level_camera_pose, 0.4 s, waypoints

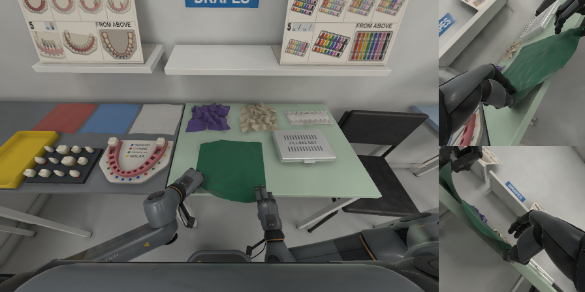R 160 625 237, 5 54 84, -15 -83 54, 41, tips 17 19 124, 26 77 125, 6 76 124, -13 40 67. L -83 591 269, 4 95 31, -51 28 -81, 0, tips 15 -39 124, 24 -52 125, 6 -53 126, -14 -43 56. Base. Head 0 52. Camera 1421, 0 79 61, 100 0 0
R540656309505554584485417554041t500500500i500500500m500500500r500500500 L479648317504595531449528419000t500500500i500500500m500500500r500500500 B500500500 E500500

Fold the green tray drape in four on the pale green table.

R540655309504554584485417554033t500503500i500496500m500496500r500501501 Lt505480492i499512496m500510495
